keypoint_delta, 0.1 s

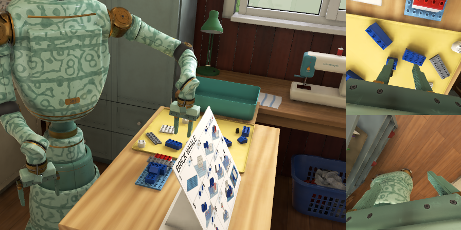R -413 866 1076, 0 100 0, -84 0 -55, 110. L 89 704 1329, -1 100 -1, -93 -1 37, 45. Base. Camera 1579, 3 43 90, 100 -7 0

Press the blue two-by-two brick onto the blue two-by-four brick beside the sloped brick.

R500500500 L531513512501501503501501502 B500500500
